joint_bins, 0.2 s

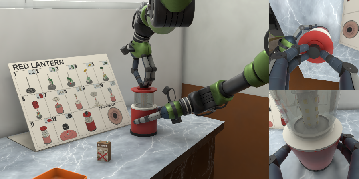R joints 7 -2 60 90 -56 -12, 568 -145 717, 90 19 -38, 20 -98 -1, 88, tips 0 -52 146, 12 53 146, -12 53 146. L joints -37 35 57 -15 -67 -148, 580 -144 849, -18 3 -98, 97 -13 -18, 22, tips 0 20 145, 12 -20 146, -12 -18 146. Torso joints 647. Base. Camera -336 787 1095, 70 -68 -21, -69 -72 0

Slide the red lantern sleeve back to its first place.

128 128 128 128 128 128 147 128 128 128 128 128 128 128 128 128 129 128 128 141 131 100 12 128 125 127 128 131 127 128 129 127 128 128 128 128
